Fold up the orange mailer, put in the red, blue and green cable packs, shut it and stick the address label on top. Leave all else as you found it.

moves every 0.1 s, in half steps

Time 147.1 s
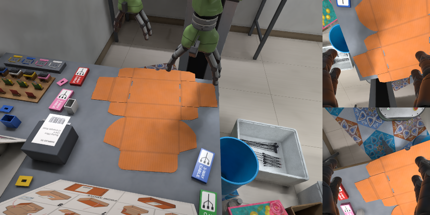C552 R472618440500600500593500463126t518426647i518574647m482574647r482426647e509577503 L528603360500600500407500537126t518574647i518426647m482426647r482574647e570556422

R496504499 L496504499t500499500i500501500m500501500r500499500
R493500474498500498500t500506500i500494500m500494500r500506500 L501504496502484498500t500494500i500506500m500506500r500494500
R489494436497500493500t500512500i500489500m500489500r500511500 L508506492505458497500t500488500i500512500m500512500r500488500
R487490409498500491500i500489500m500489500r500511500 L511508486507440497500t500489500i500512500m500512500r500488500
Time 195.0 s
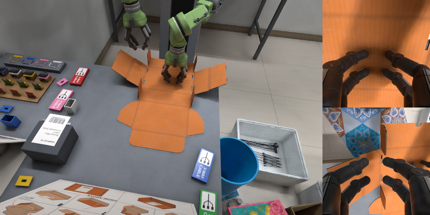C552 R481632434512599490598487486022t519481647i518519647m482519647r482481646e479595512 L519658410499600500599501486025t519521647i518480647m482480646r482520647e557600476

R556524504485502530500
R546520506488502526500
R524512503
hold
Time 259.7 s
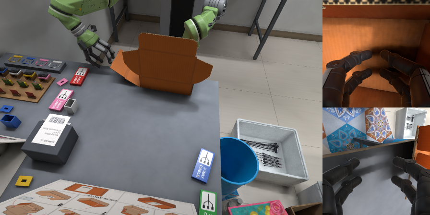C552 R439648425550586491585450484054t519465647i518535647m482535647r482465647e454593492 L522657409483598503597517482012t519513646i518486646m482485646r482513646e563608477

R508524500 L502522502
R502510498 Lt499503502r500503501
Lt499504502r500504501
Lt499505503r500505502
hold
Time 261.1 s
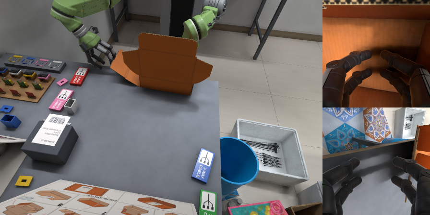C552 R441649424551586490584448484054t519465647i518535647m482535647r482465647e455594492 L522657409483599503597517482013t518514646i518485646m482485646r482514646e563607477

R526464493498500498500 Lt498508503
R530462494e512490503 L503522503
R545458489 Lt499508504
R562458487500500498500 Lt499509504
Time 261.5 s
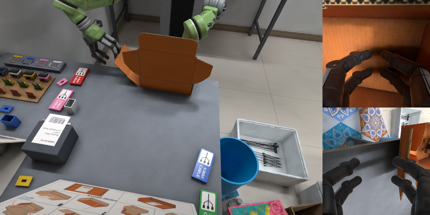C552 R447641423551585490584448485054t519465647i518535647m482535647r482465647e458592493 L522657409483599503597517482013t518514646i518485646m482485646r482515646e563607477

R575472486501500496500 Lr500507503
R579490485501500494500
R579506485
R575518484499500496500
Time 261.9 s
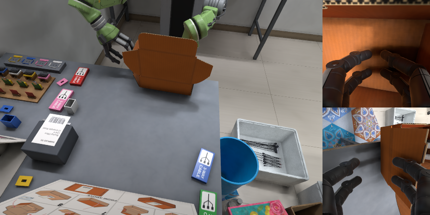C552 R465637420553584490583446484054t519465647i518535647m482535647r482465647e465592495 L522657409483599503597517482013t518514647i518485646m482485646r482515647e563607477

R565520486 Lt500510503
R554518487
R545514489500500498500
R539512492i500501500 Lr500506502
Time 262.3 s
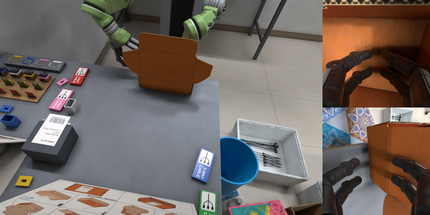C552 R476640418555583490582445485053t519465647i518534646m482534646r482465647e469594496 L522657409483599503597517483013t518514647i518485646m482485646r482515647e563607477

R534512493
R534516493500500502500m500503501 Lt500510503
R536520494501500506500i500505501
R534524493502500511500t500503500i500500501m500500501r500503500
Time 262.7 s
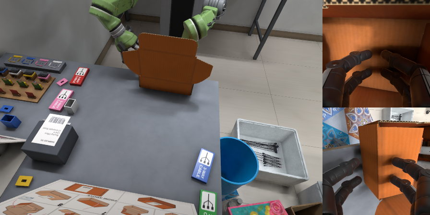C552 R483642417553584490583446484054t519465647i518535646m482533646r482465647e471596496 L522657409483599503597517483013t518515646i518485646m482485646r482516647e563607477

R530522494504500517500t500504499i500495500m500495500r500506499 Lr500505502
R524516495505500526500t500513497i500480496m500481496r500519496
R517514496506500530500t500518495i500472492m500472492r500527492
R513516497506500530500t500510498i500483496m500483496r500515496 Lr500505502
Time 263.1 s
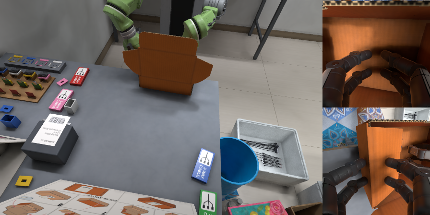C552 R487645416537593493591463483023t519478644i518518643m482518643r482479644e475596496 L522657409483598503597517483013t518514646i518485646m482485646r482515647e563608477

R511520498506500530500t500499501i500498500m500497500r500502500
R509522498506500530500t500493502i500509503m500508503r500496502
R507528497508498530500t500494502m500509503 Lt500509503
R502528498506498528500i500504501m500504501
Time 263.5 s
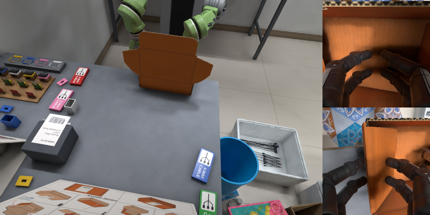C552 R487649416516599497597483482036t519473646i518524645m482524645r482475645e479596494 L522657409483598503597517483013t518514646i518485646m482485646r482515646e563608477

R498526500507500526500t500499500
R494522501505500526500
R494514501502500517500t500505499i500494499m500494499r500505499
hold
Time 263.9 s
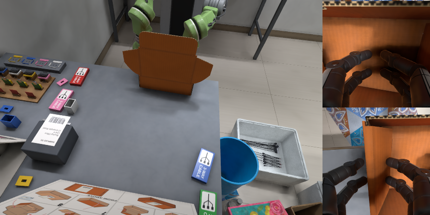C552 R486652416503600499598497482032t519474645i518523645m482523645r482477645e482597493 L522657409483598503597517483013t518514646i518485646m482485646r482515646e563608477

hold
R500502500t500503500i500495499m500494499r500504499 L500502500500500500500
Rt500503500i500495499
Rt500503500i500494499m500494499r500504499
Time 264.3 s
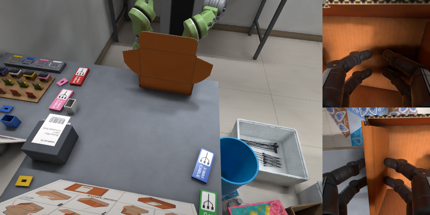C552 R486652416502600499598497482026t519478645i518520645m482520645r482480645e482597493 L522657409483598503597517483017t519518648i518485646m482485646r482518648e563607477

Rt500504500i500493499m500493499r500505499 Lt500504501r500499500
Rt500504499i500492498m500491498r500507498 Lr500498499
Rt500505499i500490498m500490498r500509498 Lt500503501r500497499
R500502500t500507498i500490497m500489497r500511497 Lt500502501
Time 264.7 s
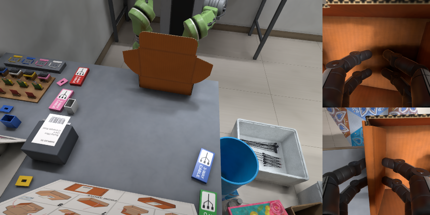C552 R486652416502600499598497482019t519481645i518516645m482516645r482482645e482597493 L522657409483598503597517483017t519518648i518485646m482485646r482517647e563607477

Rt500507498i500489497m500489497r500512497 L502508502t500501501
R494506501502500511500t500508498i500488496m500488496r500513496 L503516503
R487512503505500524500t500508497i500487495m500487495r500514495 L505526505t499500500
R489514504505500524500t500508497i500486495m500486494r500515494 L505530505502502500500
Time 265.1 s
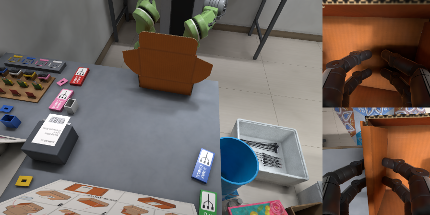C552 R486652416493600501598507482017t519483645i518516644m482516645r482483645e483596492 L523657409483599502597517483013t518514646i518485646m482485646r482514646e563607477

R491514502505500515500t500509497i500484494m500483494r500515494 Lt499502501
R494514501504500509500t500509496i500483494m500482493r500517493
R494516501503500507500t500511495i500482493m500482493r500518492
R493514503500500500500t500512495i500481493m500481492r500520491 Lt500506503
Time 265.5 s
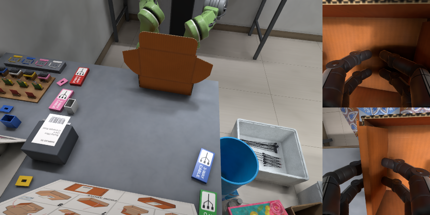C552 R486652416489599501598511482017t519483645i518516644m482515644r482483645e485596491 L523658409483599503597517482011t518513645i518485646m482485646r482513646e563607477

R491510502499500487500t500513494m500480492r500521490 Lr500503501
R489508502498500479500t500514494i500479492m500479491r500523489 Lr500504502
R489506502497500477500t500514494i500478491m500478491r500523489 Lt500506504
R491504502498500483500t500514494i500477490m500476490r500524489 Lt500506504r500504502
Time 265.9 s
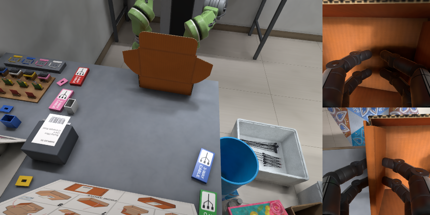C552 R485652416504600499598496482015t519485644i518516645m482516645r482485644e482597493 L523657409483599503597517482012t518514646i518485646m482485646r482514646e563607476

Rt500514494i500475488m500474488 Lt500506504r500504502
Rt500514493i500473486m500472486r500524488 Lr500504502
Lt499506503
Rt500514493i500477488r500525487
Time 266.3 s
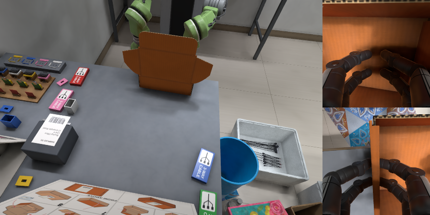C552 R485652416505600499598495482004t519488643i518508642m482508642r482488643e481597493 L523657409483599503597517482013t519514646i518485646m482485646r482515647e563607476

Rt500517493i500479490m500478489r500527486 Lt499506503
Rt500518492i500477489m500477488r500528485 Lr500504502
R500502498499500496500i500476488m500475487r500529484
R500502500498500491500t500519490i500474485m500473484r500530482 Lt499506503
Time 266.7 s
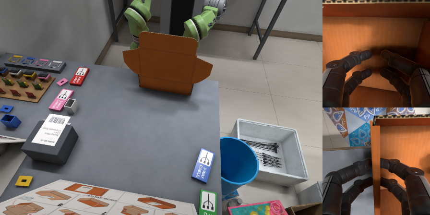C552 R485652416507600498598493482003t519489644i518508643m482508643r482489643e481597493 L523657409484599503597517482013t519514646i518485646m482485646r482515647e563607476

R500502500498500489500
R500500500499500487500t500520489i500472483m500472482r500532480
R500500500498500489500t500521488i500471482m500471481r500533479
Rt500522488i500470481m500470480r500534478
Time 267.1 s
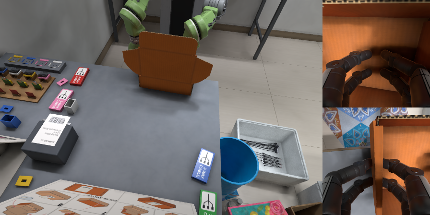C552 R485652416513599498597487482003t518489643i518508643m482508643r482489643e479597494 L523657409484599503597517482013t519514646i518485646m482485646r482515647e563607476

Rt500522487i500469480m500469479r500535477
Rt500523487i500468479m500468478 Lr500504501
Rt500523486i500467478m500467477r500536475
R502502498501500504500t500521489i500471482m500470481r500532480
R502502498501500513500t500516492i500477487m500476486r500526485
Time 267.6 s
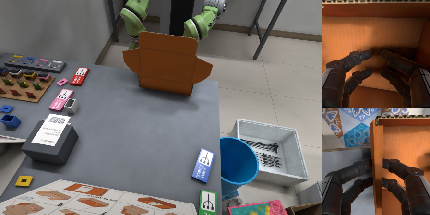C552 R485652416511599498598489482003t518489643i518508643m482508643r482489643e480597494 L523657409484599503597517482013t519514646i518485646m482485646r482515647e563607476

R504504499502500517500t500512495i500482491m500481490r500522489 Lt499506502
R504506499504500519500t500510496i500485493m500484492r500519491
R504510499505500522500t500508497i500488495m500487494r500516493
R504514499505500524500t500507497i500490496m500489495r500515493
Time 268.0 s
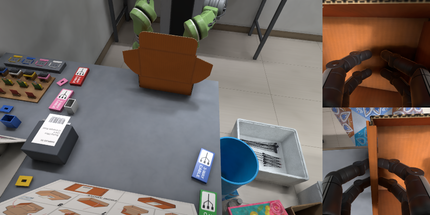C552 R485652416498600500598502482004t518488644i518508643m482508643r482488644e482596492 L523657409483599503597517482013t518515646i518485646m482485646r482515646e563607476

R504516499505500526500i500492497m500491496r500514494
R504520499505500526500t500507497i500493497m500492497r500513494
R502522498505500522500t500506497i500494498m500493497 Lr500504502
R502522500503500513500i500495498m500494498r500513494 Lt499506503
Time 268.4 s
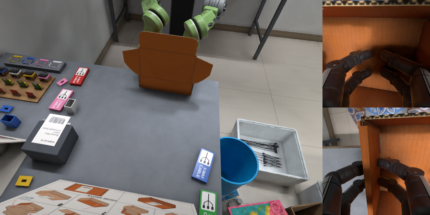C552 R485653416480598503596521482005t519487644i518508643m482507643r482487644e486596490 L523657409483599503597517482013t518515646i518485646m482485646r482515646e563607476

R500522500503500507500i500496499
Rm500496499
Rt500507498i500497500
hold
Rt500506498r500513495 Lt499505503
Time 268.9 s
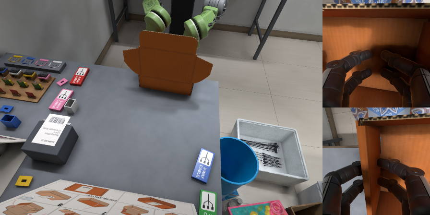C552 R485653416478597503596522482005t519487644i518508643m482508643r482487644e487596489 L523657409483599503597517482013t518515646i518485646m482485646r482515646e563607476

R500516500501500496500t500512494i500487494m500487495r500521490 L497508505500500498500t499508503i500498500m500498500r500506502
R498514502501500488500t500516492i500481490m500482491r500526486 L488474508498500489500
R498512502500500484500t500516492m500481491r500527486 L487436505497500485500
R498510502498500483500r500526486 L489404502497500485500t501500499r500499499
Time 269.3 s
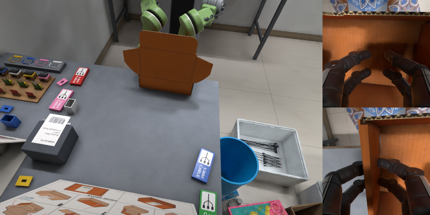C552 R485653416484599503597516482004t519488644i518508643m482508643r482488643e485596490 L521651410490599502598510482022t517522649i518484646m482484646r482520648e560605476

R493510494499500487500 L491416494499500487500t501498498i500497500m500497500r500499498
R482510480500500492500 L488446479498500491500t501497498
R474510470501500496500 L483470466499500494500m500498500
R469510465501500496500i500480490m500479490r500524488 L480478461499500494500
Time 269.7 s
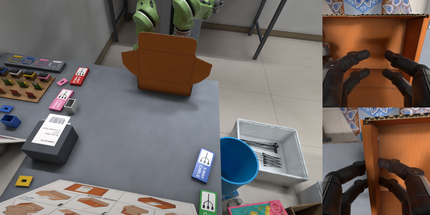C552 R482653412491600501598509482004t519489644i518508643m482509643r482490643e483595488 L519638406497600500598503482022t518519647i518481646m482481646r482519646e556597471

R468510466501500496500 L480478463
R468510468 L481478467499500496500
R477510476500500498500 L487482475
R486510489 L493494486
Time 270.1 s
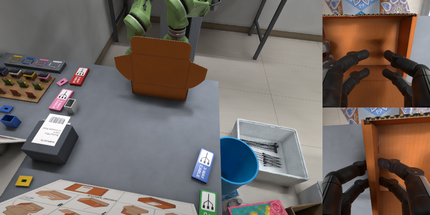C552 R477653405493600501598507482004t519489643i518509644m482510643r482490643e481593482 L515633399500600500598500482022t518519647i518481646m482481646r482519646e551591464

R494510499
R498510502500502500500
hold
B503499500
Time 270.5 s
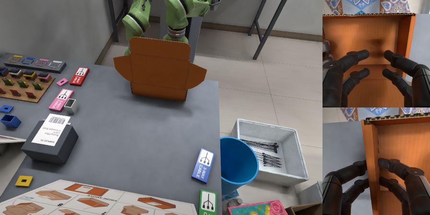C552 R477653405493600501598507482004t519489643i518509644m482510644r482490643e481593481 L515633398500600500598500482022t518519647i518481646m482481646r482519646e551590463

B511496500
Ri500479489m500477489 B522491501
R495510497 B533487501
B541483501
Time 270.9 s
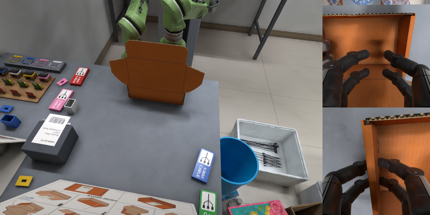C552 R473653398493600500598507482004t519489644i518509644m482510644r482490643e477594474 L511632391499600500598501482022t518519647i518481646m482481646r482519646e547591456

B546481501
B548481502
B546482501
B540484501
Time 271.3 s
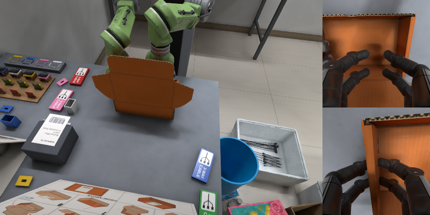C552 R462653378493600501598507483004t519489644i518509644m482510644r482490643e466593455 L500633372500600500598500482022t518519647i518481646m482481646r482519646e537590438

B531488501
Rt500514493i500478487m500477487r500522489 B520492501
hold
hold
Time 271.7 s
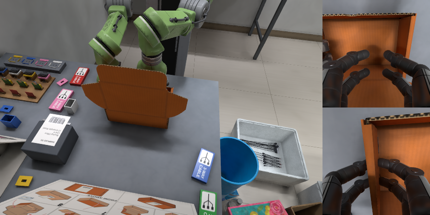C552 R457653370494600501598506483004t519489644i518508643m482509643r482490643e461593447 L496633363500600500598500482022t518519647i518481646m482481646r482519646e532591429

hold
hold
hold
L500502500
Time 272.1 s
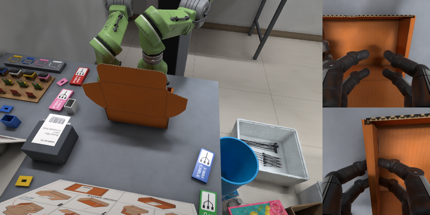C552 R457653370493600501598507483004t518489644i518508643m482509643r482490643e461593447 L496633364500600500598500482022t518519647i518481646m482481646r482519646e532590429

hold
hold
hold
R500502500500500500500
hold
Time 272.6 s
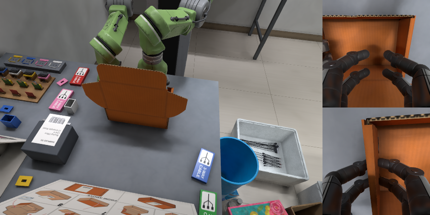C552 R457653370493600500598507483004t519489644i518508643m482509643r482490643e461593447 L496633364500600500598500482022t518519647i518481646m482481646r482519646e532590429

hold
hold
R500500502
hold
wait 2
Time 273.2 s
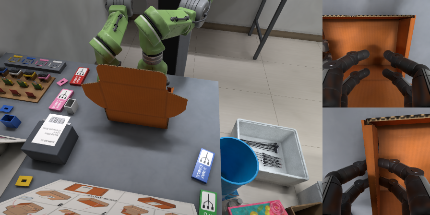C552 R457653370493600500598507483004t519489644i518508643m482509643r482490643e461593447 L496633364500600500598500482022t518519647i518481646m482481646r482519646e532590429

Ri500480489m500478489
Rt500507497i500490495m500489495r500511495
Rt500499500i500499500m500499500r500501500
Ri500501500m500501500r500499500
Rt500498500i500501500m500501500r500499500
Rt500498500i500502500m500502500r500498500
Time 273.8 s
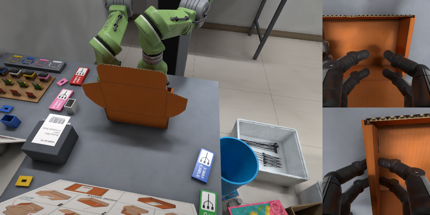C552 R457653370493600500598507483008t519487644i518510644m482511644r482488644e461593447 L496633364500600500598500482022t518519647i518481646m482481646r482519646e532590429

Rt500497500i500503500m500503500r500497500
Rt500492501i500512501m500511501r500490501
Rt500492502i500512502m500513502r500490502
Rt500493502m500510502r500491502
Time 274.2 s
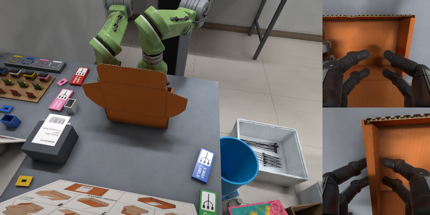C552 R457653370493600501598507483023t519480645i518519645m482520645r482481645e461593447 L496633364500600500598500482022t518519647i518481646m482481646r482519646e532590429

Rm500504501r500496501 Lt500501500m500499500
R502478500498500498500t500493501i500507501m500506501r500493501 L521502498t500506500i500494500m500494500r500506500
R504442501499500494500t500490501i500510501m500509501r500490501 L553502491t500512500i500488500m500488500r500512500
R504414501500500492500m500508500 L577502486t500512500i500487500m500487500r500513500
